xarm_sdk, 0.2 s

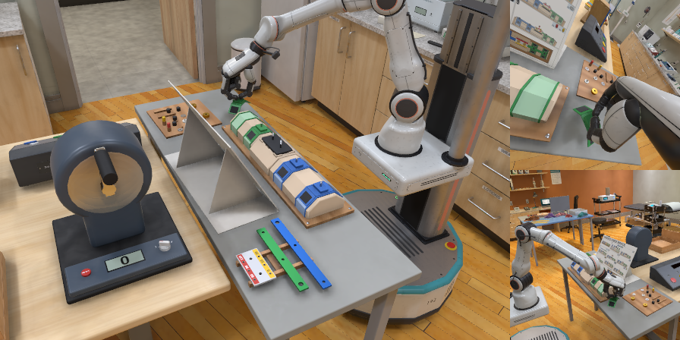R 541 -383 63, 0 1 -100, 98 -20 0, 0, tips 24 54 154, 26 75 157, 10 64 89, -14 60 80, -31 59 73. Base. Camera 1107 1013 825, -34 -73 -59, -91 41 2
arm.set_servo_cartesian([540.6, -383.1, 63.3, -179.8, -0.3, 78.4])
arm.set_gripper_position(0)
arm.move_thumb(23.7, 53.8, 154.2)
arm.move_index(26.4, 75.4, 156.6)
arm.move_middle(9.6, 64.4, 89.1)
arm.move_ring(-14.4, 59.7, 79.9)
arm.move_little(-30.9, 59.1, 72.7)
base.move(0.0, 0.0, 0.0)

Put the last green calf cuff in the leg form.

arm.set_servo_cartesian([541.6, -371.9, 91.1, -180.6, -0.3, 73.9])
arm.move_thumb(25.1, 60.5, 151.9)
arm.move_index(27.6, 69.2, 153.0)
arm.move_middle(9.5, 64.5, 89.1)
arm.move_ring(-14.8, 60.2, 79.4)
arm.move_little(-30.1, 58.8, 73.2)
base.move(0.1, 0.0, 0.0)
